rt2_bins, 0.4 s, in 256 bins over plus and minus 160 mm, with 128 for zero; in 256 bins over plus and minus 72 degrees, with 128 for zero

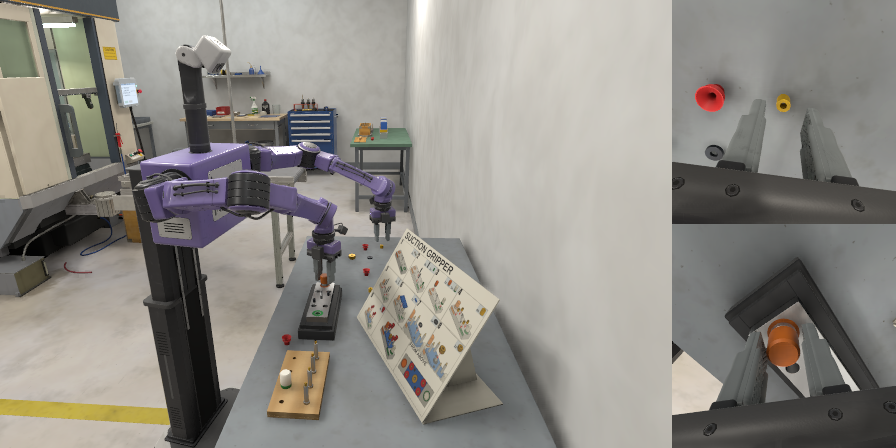R 430 4 86, 0 0 -100, 97 -25 0, 33. L 526 469 47, 0 0 -100, 90 43 0, 34. Base. Camera 803 -1137 689, -26 90 -34, 96 27 -2

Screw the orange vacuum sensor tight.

0 128 128 128 128 128 127 216 128 128 128 128 128 128 163 128 128 128
